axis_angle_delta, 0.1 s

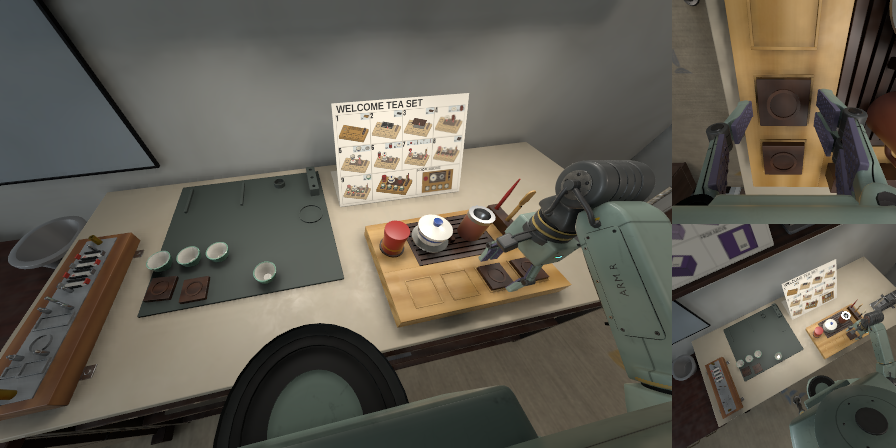R 401 -429 76, 0 0 -100, 100 1 0, 67. Base. Head -11 50. Camera 232 -15 529, 63 -12 -77, -19 -98 0

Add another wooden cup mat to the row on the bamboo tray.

position: 0.8 1.4 4.2; rotation: 0.27 0.70 -0.66 0.1
